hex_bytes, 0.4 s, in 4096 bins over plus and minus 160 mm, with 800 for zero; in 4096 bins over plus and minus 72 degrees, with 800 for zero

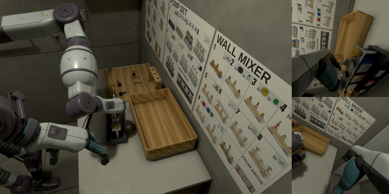R -183 501 264, 1 100 0, 99 -1 12, 119, tips 21 -14 152, 30 130 154, 6 130 154. L -141 672 634, -12 70 71, -99 0 -17, 22, tips 21 -29 153, 22 -87 155, 9 -56 79. Camera 1711, 2 69 72, 100 -2 0

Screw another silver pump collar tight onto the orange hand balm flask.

8008008008008008000008008008008008008008008008008047FF8197FF84E801CFD80080080080080080080080785D
